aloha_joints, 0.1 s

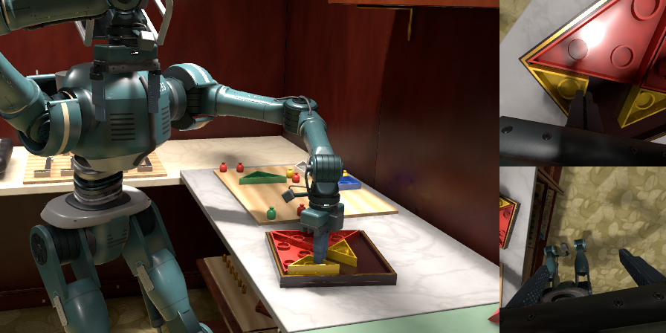R joints 153 46 -119 105 -46 100 -128, 355 -217 399, 0 0 -100, 0 -100 0, 110. L joints 85 26 -99 71 -90 79 -132, 555 151 49, -1 0 -100, -4 100 0, 2. Torso joints 369. Base. Camera 1242 -884 600, -63 73 -27, 75 66 3
[1.488, 0.452, -1.723, 1.240, -1.574, 1.374, -2.306, 0.02, 2.666, 0.800, -2.070, 1.831, -0.801, 1.742, -2.236, 1.00, 0.369, 0.000, 0.000, 0.000]

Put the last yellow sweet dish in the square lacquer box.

[1.473, 0.442, -1.727, 1.234, -1.583, 1.360, -2.299, 0.00, 2.666, 0.800, -2.070, 1.832, -0.801, 1.742, -2.235, 1.00, 0.369, 0.000, 0.000, 0.000]
